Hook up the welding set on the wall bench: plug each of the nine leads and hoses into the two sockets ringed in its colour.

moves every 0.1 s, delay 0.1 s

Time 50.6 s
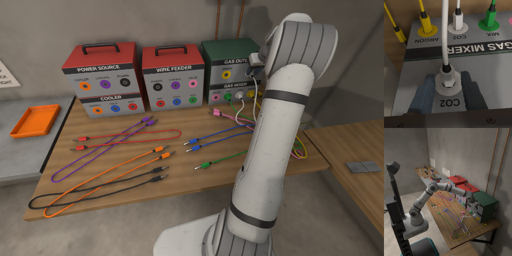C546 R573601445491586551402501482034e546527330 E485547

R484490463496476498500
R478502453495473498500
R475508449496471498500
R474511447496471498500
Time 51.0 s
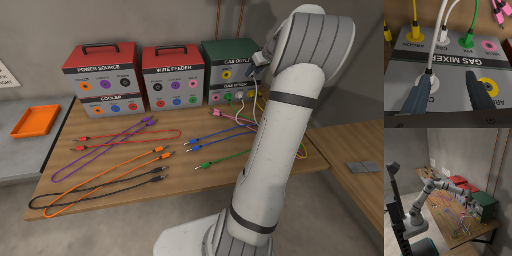C546 R566598430478589541413501451055e544521321 E485547

R474511447496472497500
R475511446496472496500
R475511446496471496500
R475512446497471496500
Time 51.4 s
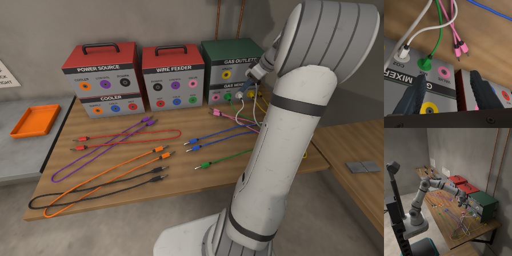C546 R556602409469592526439501421058e539516311 E485547

R475512447497472496500
R476511447498472495500
R476511447498472495500
R476511447498471495500
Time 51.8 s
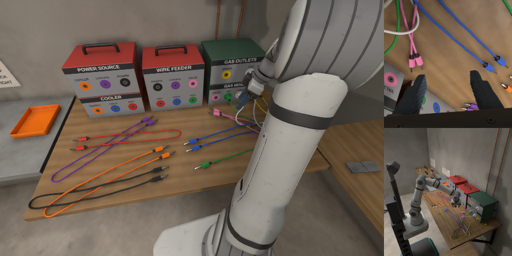C546 R545607388468594510474501404058e534512301 E485547

R477511447499471496500
R478511448500472496500
R478511448500473495500
R479509453500476496500
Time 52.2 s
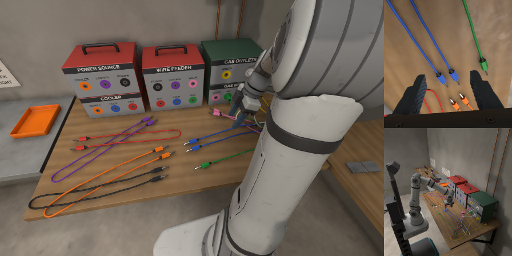C546 R535611367472596497513501401058e528509288 E485547

R484507464500482497500
R490505476500489498500
R495503489500495499500
hold
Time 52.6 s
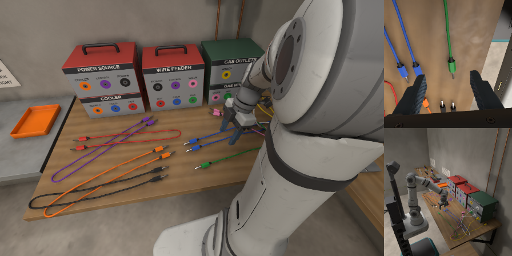C546 R529614354478597492535500406058e525508280 E485547

hold
hold
hold
R496510498499500503476
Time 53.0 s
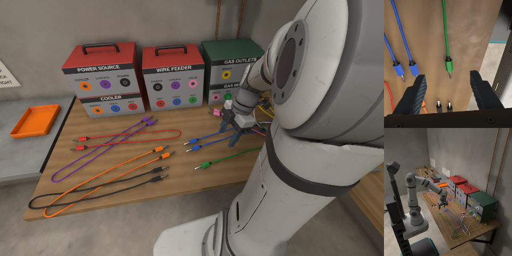C546 R529614354478597492535500406058e525508281 E485547

R490522496498500506500
R481539493496500509500
R476549491495500511500
R474552490495500513500
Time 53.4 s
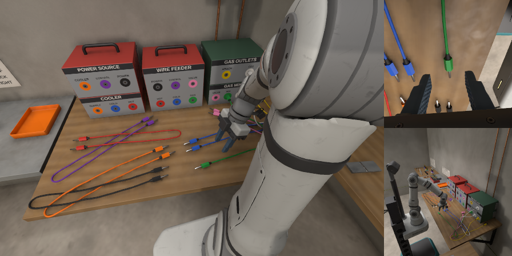C546 R523628352467594487535500407035e528509292 E485547

R476548491495501513500
R479539492496501510500
R483530493498500506500
R488520495500500503500
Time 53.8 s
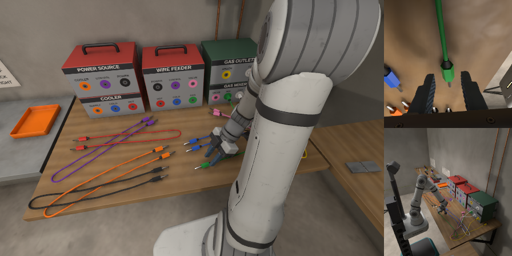C546 R514645348454587482535499406034e531514309 E485547

R493513496500500501500
R497507499
hold
hold
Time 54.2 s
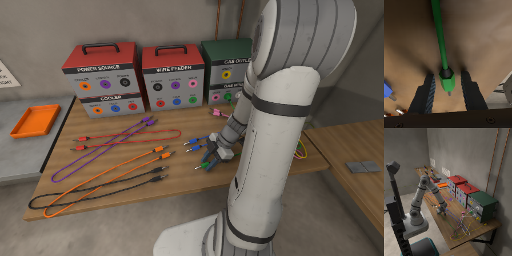C546 R512648347454587482535500406034e531516313 E485547

hold
R500499500500500500466
hold
hold
R500500500
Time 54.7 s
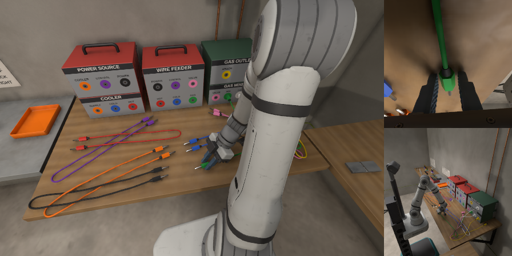C546 R512648347454587482535500406019e531515313 E485547

hold
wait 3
R502494501500501500500
R504486502500503500500
R506474503500510500500
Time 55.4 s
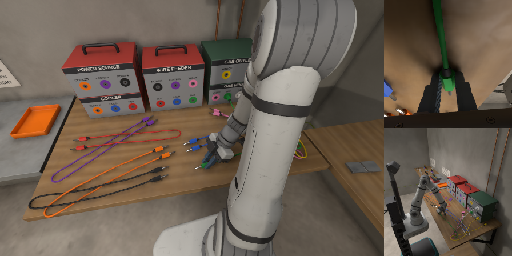C546 R513646348453587483534500406018e531514310 E485547

R506466506500517500500
R503463513500524501500
R498467522500528501500
R494479536500530500500
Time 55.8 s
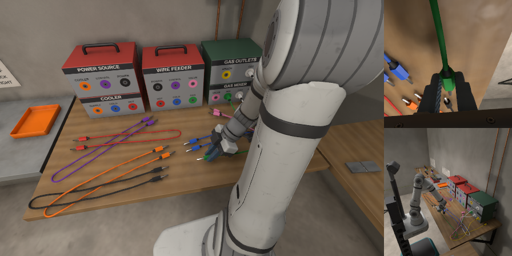C546 R514634351450587495510500400018e529510295 E485547

R491491548500530500500
R490498556500529500500
R490500558500530500500
R490499557501530500500
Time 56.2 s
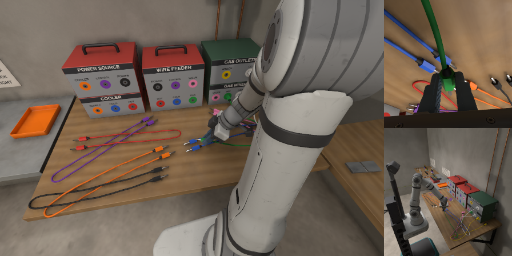C546 R511630373454587518464500407018e528511299 E485547

R490500557501530500500
R491500558501530500500
R491500557500530500500
R491500557501530500500
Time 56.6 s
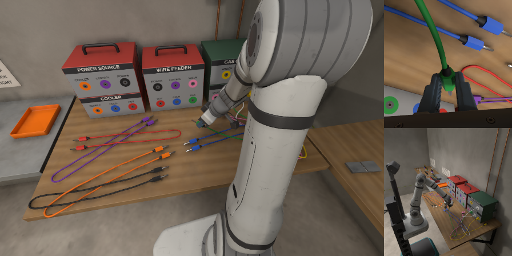C546 R508630393463587533433500426018e525514308 E485547

R492501555501530500500
R494506547500529500500
R496510539500527500500
R497514532501524500500
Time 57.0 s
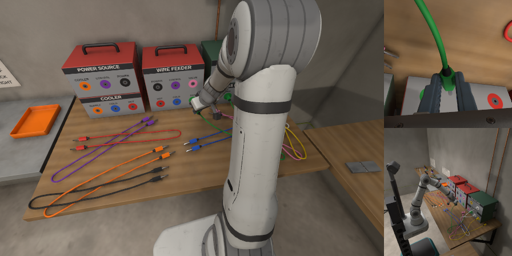C546 R505632415481587546408500462018e521518319 E485547

R497516527501521499500
R498514522500516500500
R498510517500509500500
R499505510
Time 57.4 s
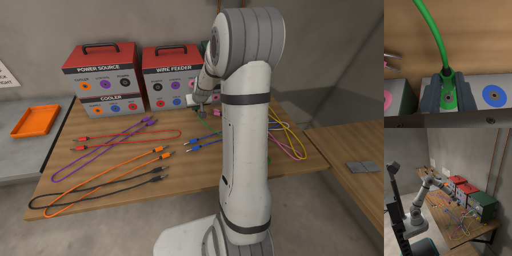C546 R504637425492586550401501483018e518523327 E485547

R499502504
hold
hold
R499499506500501500500
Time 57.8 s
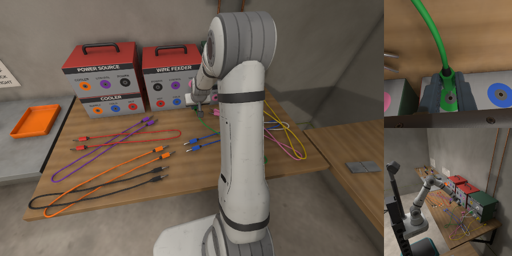C546 R504638426492586550401501483018e517523328 E485547

R497499513
R496500518
R497500518
R496499518501500501500
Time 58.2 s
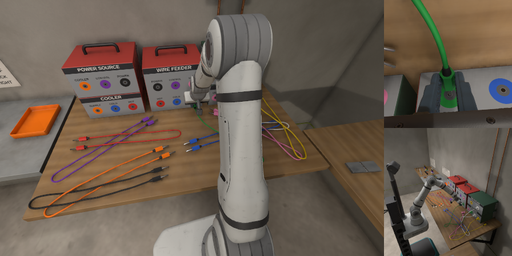C546 R503638432493586550401501484018e517526332 E485547

R496499518
R496499521
R496499522
R496500522
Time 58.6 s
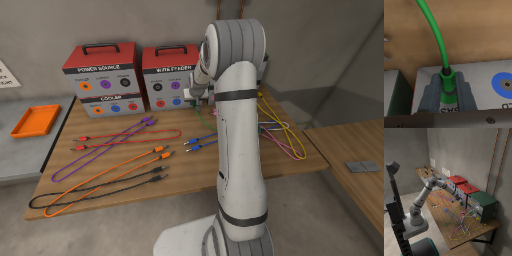C546 R502638436493588548401500484018e516529337 E485547

hold
hold
R499500505
R500500499
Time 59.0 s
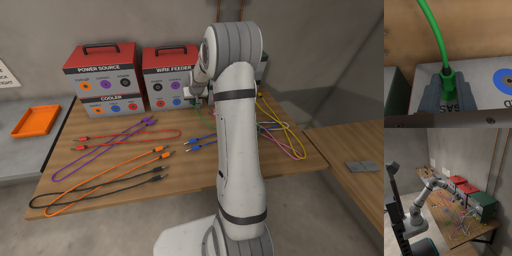C546 R502638437493588548401500484018e516529337 E485547

R500500497
hold
hold
R500499499
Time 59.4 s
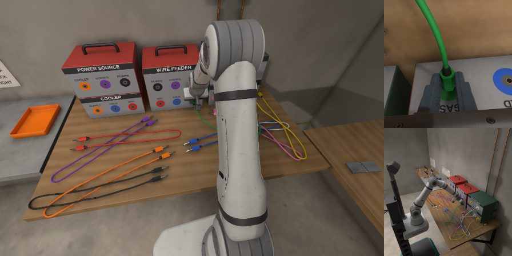C546 R502638437492586550401500484018e516528335 E485547

hold
hold
hold
R500499500
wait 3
R500499499500500500516
hold
hold
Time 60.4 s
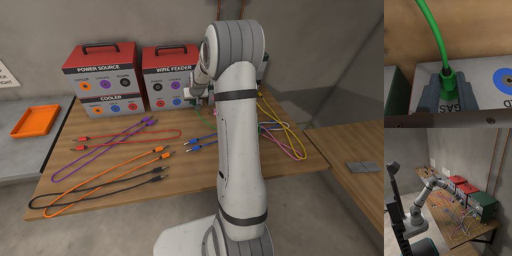C546 R502638437492586550401500484033e516528335 E485547

R500500500
hold
R500497499
R501491496500499500500
R501483492499495500500
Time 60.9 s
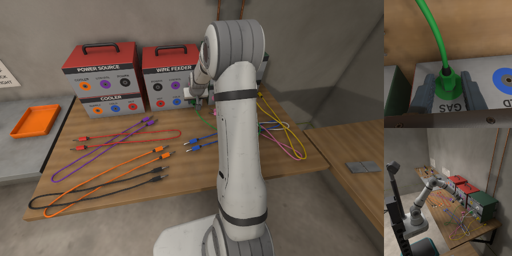C546 R502637436492586550401500484034e517527334 E485547

R501475487498488499524
R503475482497480499500
R505480478497475499500
R506487476496472498500
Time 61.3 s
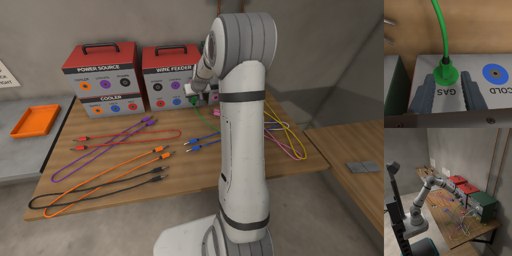C546 R503627430482588544408501461045e520522327 E485547

R506491474496471497500
R506491473496470497500
R508492472497470497500
R509492472497470497500
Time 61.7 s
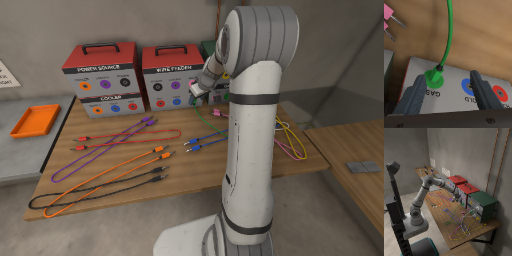C546 R505624420472591531427501432058e524520322 E485547

R509493472497471496500
R509492472497471496500
R509492472498471496500
R510492473498471495500
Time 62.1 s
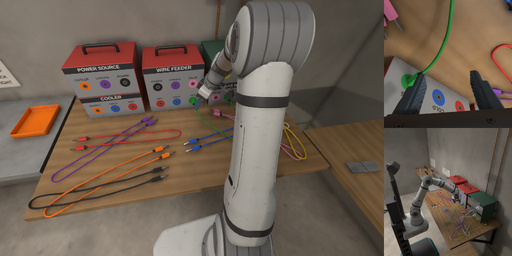C546 R509621409467593515460501408058e526518319 E485547

R510492473499471495500
R510492473499471495500
R510492472500471496500
R511492473500471495500
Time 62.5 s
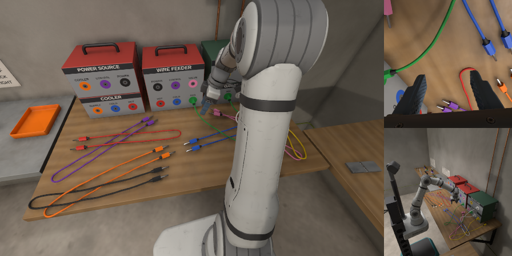C546 R513618397471596499504501400058e526516315 E485547

R511492474500472495500
R509493477500477496500
R507494482501483498500
R505496488501490499500
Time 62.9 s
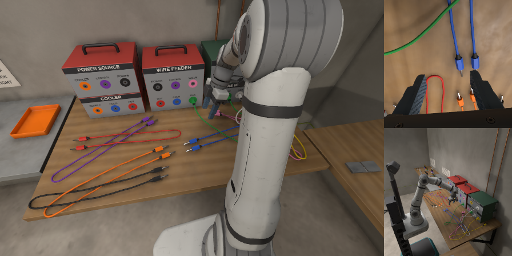C546 R517615387477597492536500407058e526514309 E485547

hold
hold
hold
hold
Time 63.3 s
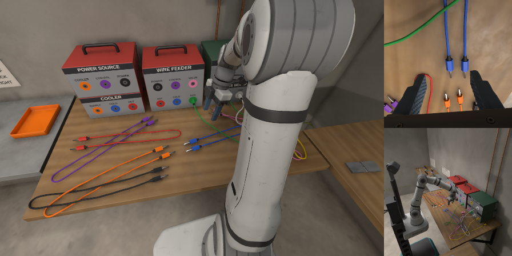C546 R517614386478597491539501408058e526514308 E485547

R496510498498500502476
R490522495497500505500
R482539492496500509500
R477549490495500512500
